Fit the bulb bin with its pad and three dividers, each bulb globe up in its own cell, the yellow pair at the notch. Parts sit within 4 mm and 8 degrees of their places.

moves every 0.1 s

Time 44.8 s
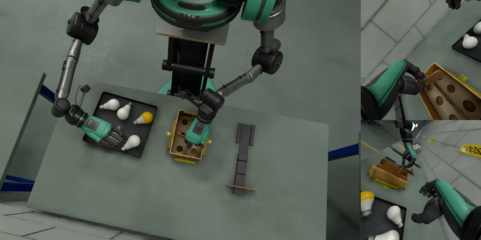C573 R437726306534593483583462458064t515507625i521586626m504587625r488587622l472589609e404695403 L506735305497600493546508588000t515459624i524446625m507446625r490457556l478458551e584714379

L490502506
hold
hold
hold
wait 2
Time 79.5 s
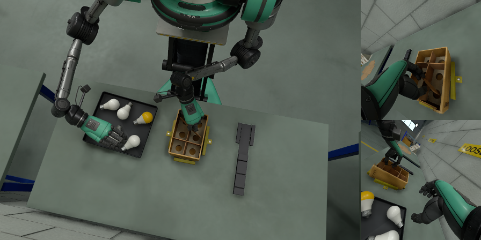C573 R437726305534593483583462458064t515507625i521586626m504587625r488587622l472589609e404695403 L505742323501600499459501591022t515472624i524437625m506433625r490460566l478461560e565720390

Lm503493502
Li496516493
L500502501500499500500i496515494m503494503
L500504501500497500500i497515494
L499505502500496500500i498514494
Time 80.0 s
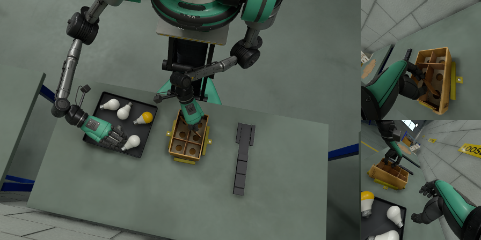C573 R437726305534593483583462458064t515507625i521586626m504587625r488587622l472589609e404695403 L505743324501600499456502590021t515472624i522438625m506434626r490460566l478461560e564720391

L498504502500497501500m504494502
L498504502501499501500i498512495
L499504501
L499505501i498511496m504494502
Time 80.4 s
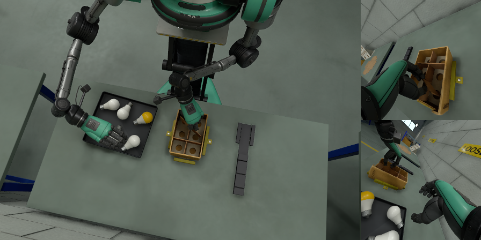C573 R437726306534593483583462458064t515507625i521586626m504587625r488587622l472589609e404695403 L505744324501600499452501588021t515472624i523438624m506434626r490460566l478461560e563720391

L499504500i498510496
L499504500i498509496
Lm504494501
L499502500i498508497m504495501
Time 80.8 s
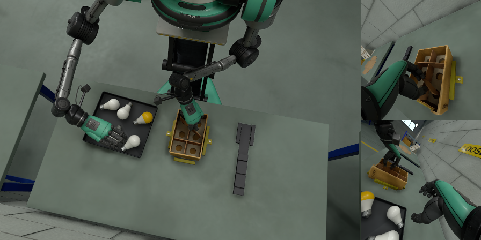C573 R437726306534593483583462458064t515507625i521586626m504587625r488587622l472589609e404695403 L505745324501600499452501588021t515472624i523438624m506434626r490460566l478461560e563720392

hold
Li498508497
Li498507498
Li499507498
Li499506498m504496502
hold
L500500500500500500500
Li498505498m504497501
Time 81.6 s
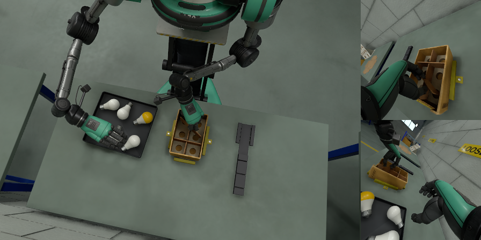C573 R437726306534593483583462458064t515507625i521586626m504587625r488587622l472589609e404695403 L505745324501600498452502588022t515472624i524437625m507433626r490460566l478461560e563720392

Lm503498501
Li498505498
hold
Li497504498m502499500
L499500499i500498500m499502499
Lt500502500i499496501m499503499
Lt500511502i500486503m499509492
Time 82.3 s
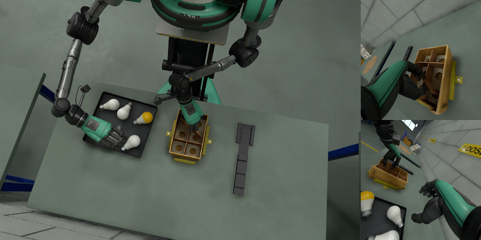C573 R437726306534593483583462458064t515507625i521586626m504587625r488587622l472589609e404695403 L505745324501600499452501588023t515472624i524435625m506434625r490460566l478461560e563720392

Lt500525502i498474502m499519477
Lt501531500i496467499m500519462
Lt501529497i493474496m500511462
Lm501504477
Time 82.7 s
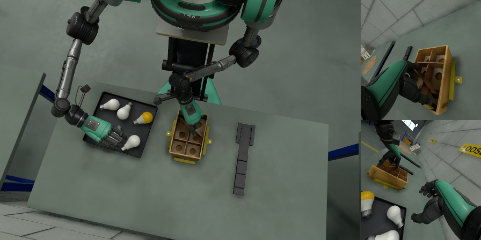C573 R437726306534593483583462458064t515507625i521586626m504587625r488587622l472589609e404695403 L505745324501600499452501588065t515507624i518398625m505456582r490460566l478461560e563720392

Lt500509498i496495498m501502491
Lm501501495
Lm500500496
Lt500498501i499502501
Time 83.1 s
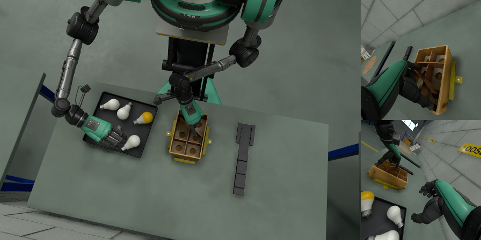C573 R437726306534593483583462458064t515507625i521586626m504587625r488587622l472589609e404695403 L505745324501600499452501588072t515512623i516394624m506457575r490460566l478461560e563720392

Lt500493501i500509501
L501500499t500489501i500511501
L502500498t500486501i500512501
L502500496i500513500
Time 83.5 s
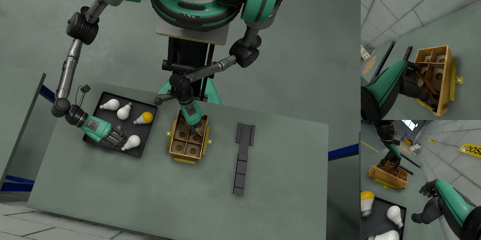C573 R437726306534593483583462458064t515507625i521586626m504587625r488587622l472589609e404695403 L505746323501600499452501588051t515498627i515409626m506457574r490460566l478461560e563720392

L502500495t500495499i500513500
L503500495t500497498i500511500
L503500496t500492499i500512500
L503500496t500490500i500512500
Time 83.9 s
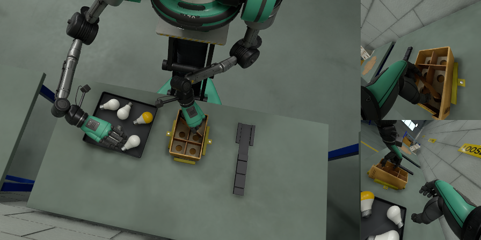C573 R437726306534593483583462458064t515507625i521586626m504587625r488587622l472589609e404695403 L506746321501600499452501588036t515491624i515425626m506457574r490460566l478461560e564720391

L502500497t500489500i500512500
L501500497t500489500i500512500
Lt500490500i500511500
Lt500490500i500506500
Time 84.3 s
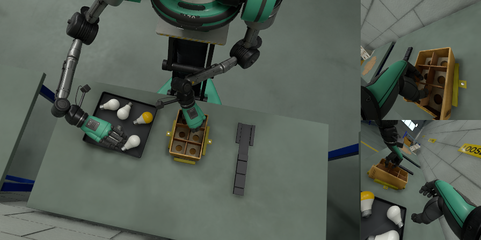C573 R437726306534593483583462458064t515507625i521586626m504587625r488587622l472589609e404695403 L507746320501600499452501588016t515478625i516439626m506457574r490460566l478461560e564720390

Lt500489500i500504500
Lt500489500
Lt500497499i501506498l501500499
Lt500499500i500500499l501500500
Lt500499500i500499500
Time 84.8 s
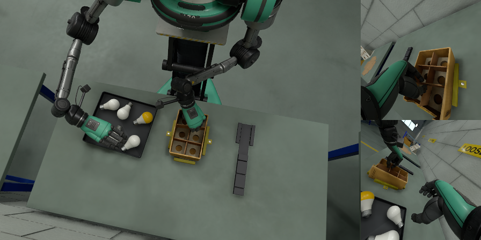C573 R437726306534593483583462458064t515507625i521586626m504587625r488587622l472589609e404695403 L507746320501600499452501588004t515469624i516444624m506457574r490460566l479461559e564720390

Lt500493499i500503499m500500499r500500499l500500499
Lt501488497i502510497m500500497r500500497l500500498
Lt499500500i500498501m501500500r500500501l500499500
Lt500501500i500498501m500500501r500500501l500500501
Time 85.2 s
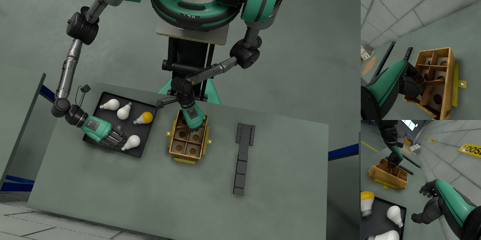C573 R437726306534593483583462458064t515507625i521586626m504587625r488587622l472589609e404695403 L507746320501600499452501588000t516463623i517447624m506456572r490460564l479461558e564720390

Lt500497499i500502499m500500499r500499499l500499500
Lt500501501i499497501m500500501r500499500l500500501
Li499496501m500500501r500500501
Li499495501
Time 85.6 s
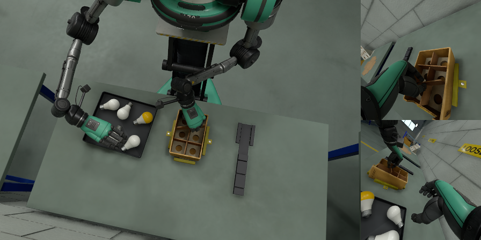C573 R437726306534593483583462458064t515507625i521586626m504587625r488587622l472589609e404695403 L507746320501600499452501588001t515465624i516442625m506457574r490460566l478461560e564720390

Li500498500
hold
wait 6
L501498500500504500500
L500496500500508500500
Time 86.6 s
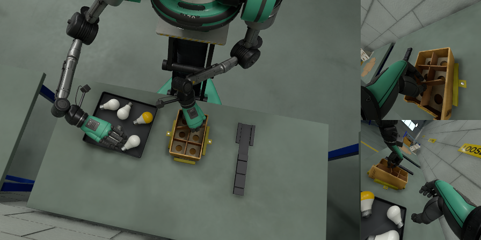C573 R437726306534593483583462458064t515507625i521586626m504587625r488587622l472589609e404695403 L507746320501600499454501589002t515465625i516441625m506456574r490460566l478461560e564720390

L500495501500512500500
L500495501499516500500
L500496501498519500500
L500497501498520500500
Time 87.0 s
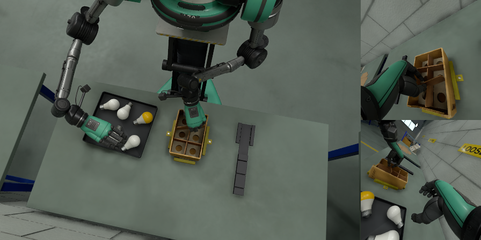C573 R437726306534593483583462458064t515507625i521586626m504587625r488587622l472589609e404695403 L507744321501600497478503598002t515465625i516441625m506456574r490460566l478461560e571719390

L500497501498520500500
L500497500498520500500e526494496
L500497500498519500500
L500497500498517500500
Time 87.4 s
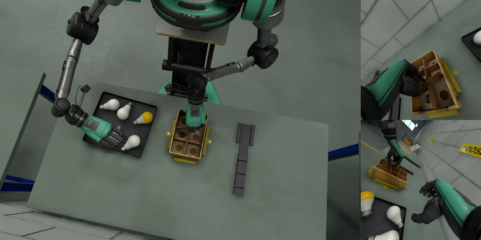C573 R437726306534593483583462458064t515507625i521586626m504587625r488587622l472589609e404694403 L507743321500600494507506600002t515465625i516441625m506456574r490460566l478461560e581717388

L500498501498512500500
L500499501499508500500t500496500i500502500
L500500501499504501500t500494500i500504500
Lt500494500i500505500
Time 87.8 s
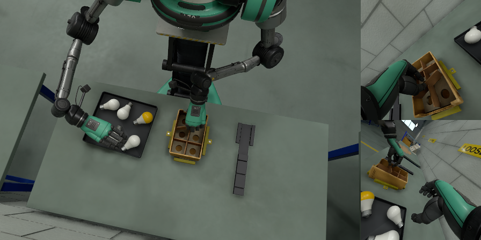C573 R437726306534593483583462458064t515507625i521586626m504587625r488587622l472589609e404695403 L507742321499600492517508598000t515462625i516442626m506456574r490460566l478461560e586716388

L500500500500500500500t500494500i500505500
Li501505500
Lt501495498i501504498l501500499
Lt502484494i503516494m500500498r500500498l501500498
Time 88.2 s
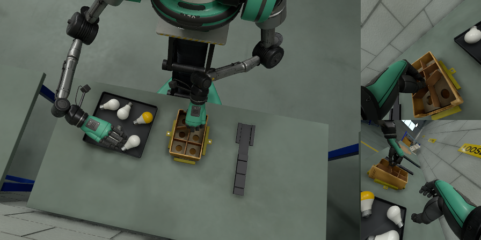C573 R437726306534593483583462458064t515507625i521586626m504587625r488587622l472589609e404695403 L507742321499600492517508598000t515458625i517447626m506456574r490460566l479461559e586716388

Lt502480492i503518492m500500497r500500497l501500497
Lt500490497i501509497m500500497r500500497
Lt500496499i499504499m500500497r500500497l501500497
Lt500497499i499503499m500500497r500500497
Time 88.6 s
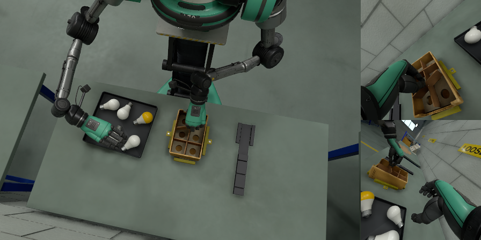C573 R437726306534593483583462458064t515507625i521586626m504587625r488587622l472589609e404695403 L507742321499600492517508598000t515457625i516446626m506456570r490460562l479461556e586716388

Lt501497498m500500497l500499498
Lr500499498
hold
L500501500500496500500r500499500
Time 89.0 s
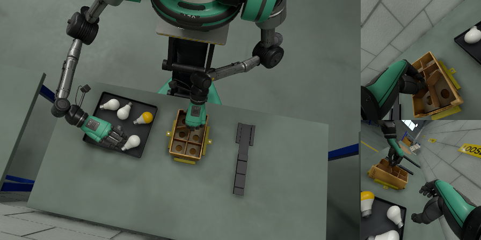C573 R437726306534593483583462458064t515507625i521586626m504587625r488587622l472589609e404695403 L507742321499600492516508598000t515458624i517447626m506456568r490459560l479460554e586716388

L500502500500492501500
L500502501500491501500
L501502501500491500500
L500504501
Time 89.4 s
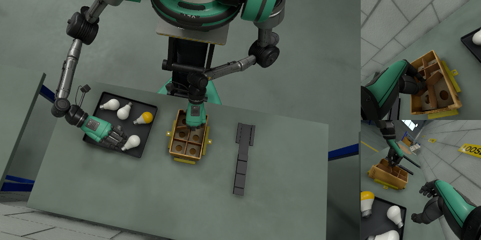C573 R437726306534593483583462458064t515507625i521586626m504587625r488587622l472589609e404695403 L507743321499600492504508600000t515458624i517447626m506456568r490459560l479460555e583717390

L500505500500498500500
L501506500500499500500t500493498i501506498m500500501r500500501l500500501
L501508501m500500502
L500508501r500500501
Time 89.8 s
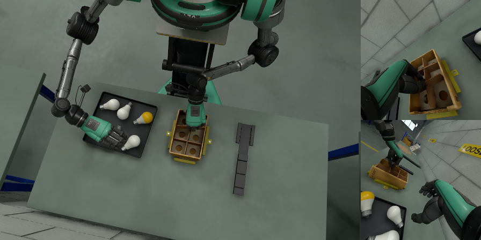C573 R437726306534593483583462458064t515507625i521586626m504587625r488587622l472589609e404694403 L507745321499600491502509600000t514455623i517447626m506456569r490459561l478460555e582717390

L500510501t501494499i501507498r500500501l501501501
L501510500
L502511500
L502512500
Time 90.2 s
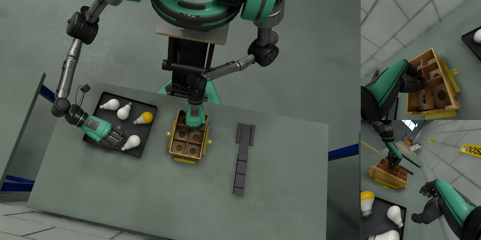C573 R437726306534593483583462458064t515507625i521586626m504587625r488587622l472589609e404695403 L507747321499600491503509600000t514453623i518446626m506456570r490459562l479461556e582717391

L501512500
L501512500i500509497
L502513500
hold
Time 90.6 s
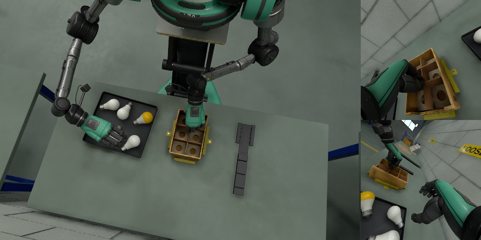C573 R437726306534593483583462458064t515507625i521586626m504587625r488587622l472589609e404694403 L506747321498599490503510599000t513454623i516447626m506456570r490459562l479461556e582717391

Lt503495499
hold
hold
L502510501e503500498
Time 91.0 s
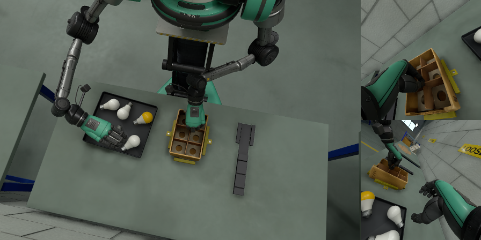C573 R437726306534593483583462458064t515507625i521586626m504587625r488587622l472589609e404695403 L506747321498599490503510599000t512455624i516447626m506456570r490459562l479461556e582717391

L502507501t504493498
L503503501t504497499i501506498m500500501r500500501l500500501
L502500501t504496499
L502496501t504495498i502508497m500500501
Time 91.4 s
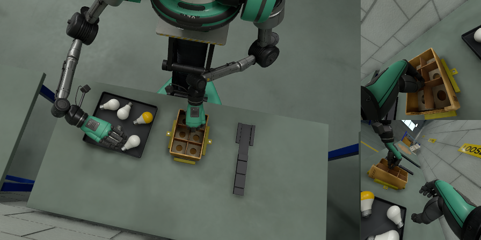C573 R437726305534593483583462458064t515507625i521586626m504587625r488587622l472589609e404695403 L507747321499600491503509600000t512455624i516446626m506456571r490459563l479461557e583717390

L501491500t504492497i502511496
L500487500t504490496i502512495m500500499r500500499l500500499
L500486500t504488496i501514495m500500498r500500498
L500488500t505487495i502514494l500499498
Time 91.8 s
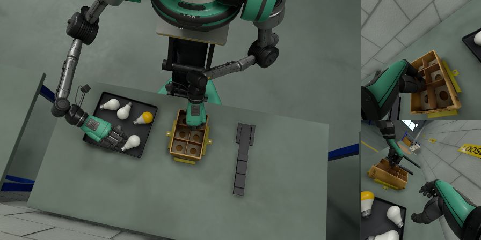C573 R437726306534593483583462458064t515507625i521586626m504587625r488587622l472589609e404695403 L507742321499600492503508600000t511455624i516447626m506456569r490459562l479461556e582717390

L500490499t505486495i503515494r499499498
L500494500t505485494i503516493m500500499
L500497500t505484494i501517493m500500499
Lt504493498i499509497m500500497r500499497l501499498
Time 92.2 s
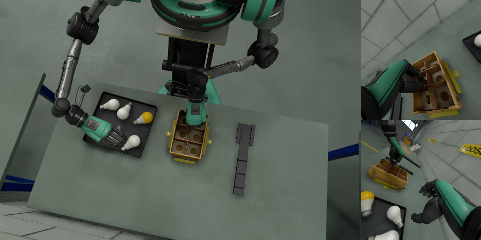C573 R437726306534593483583462458064t515507625i521586626m504587625r488587622l472589609e404695403 L507740321499600492503508600000t512454623i520449626m506456568r490459560l478460555e582717389

Lt503499500i498503499m500500497
Li498503499m500499498r500499498
Lt503499499i500503499m500500501r500500501l500501501
Lm500500503r500501502l500501502
Lr500501503l500501502
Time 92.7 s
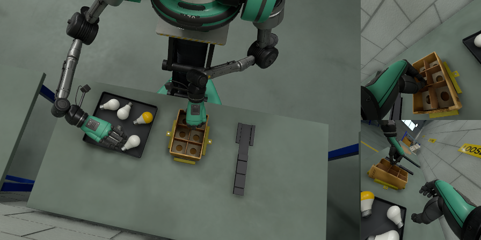C573 R437726306534593483583462458064t515507625i521586626m504587625r488587622l472589609e404695403 L507740321499600492503508600000t512457624i518448626m506456567r490458560l478459554e582717389

L500501500501500500500t503497499
L501505501503500500500
L502508501505500500500r500500499
L503510502506500499500t502497499r500500499
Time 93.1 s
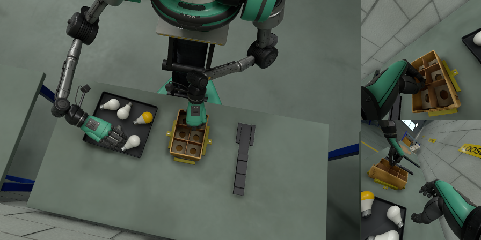C573 R437726306534593483583462458064t515507625i521586626m504587625r488587622l472589609e404695403 L507742322499600495503505600000t512457624i518448626m506456569r490459561l478460555e581717389

L503511501506500499500
L503510501505500500500
L501508501
L501507500501500500500
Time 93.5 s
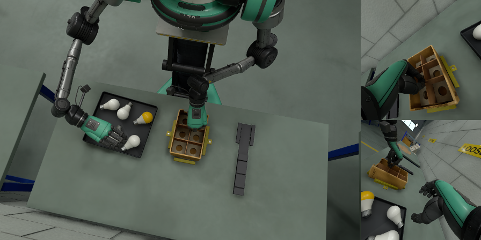C573 R437726305534593483583462458064t515507625i521586626m504587625r488587622l472589609e404695403 L508746322500600503503497600000t512457624i518448626m506456569r490459561l478460555e581717389

L500507500
L500508500i500502499
L500509501t502496499
L501512501t503491497i501506497
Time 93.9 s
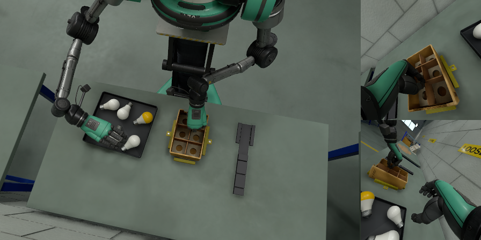C573 R437726306534593483583462458064t515507625i521586626m504587625r488587622l472589609e404695403 L508747322500600502503498600000t512457623i518448626m506456569r490459561l478460555e581717390

L501514501t503490497i502508497
L501515500t503490496i502509496
L501515500t503489496i501510496
Lt503488495i500510496
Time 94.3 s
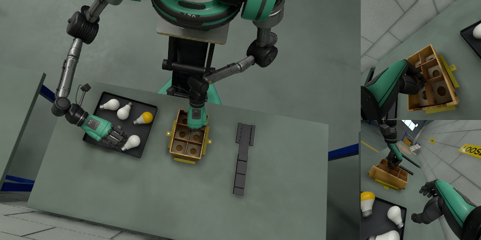C573 R437726306534593483583462458064t515507625i521586626m504587625r488587622l472589609e404695403 L508748322499600502503498600000t512457623i521449625m506456569r490459561l478460555e581717390

Lt503487495i500511495m500500499
Lt503486494i500512495l501500499
Lt503491497i499506498m500500497r500499498l500499498
L500510504t505490496i499504498m500500497r500499497
